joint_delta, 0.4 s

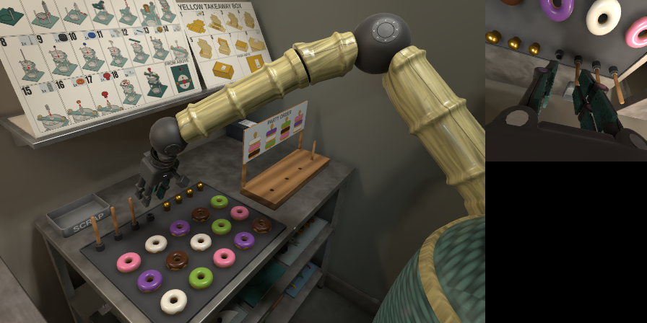R joints 131 -5 55 90 -69 -45 63, 753 287 144, 42 18 -89, -37 93 1, 36. Torso joints 456. Base. Camera 30 417 647, 75 -44 -49, -48 -87 4

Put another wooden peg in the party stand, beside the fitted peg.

R480463510439512484485500 T499 B500500500
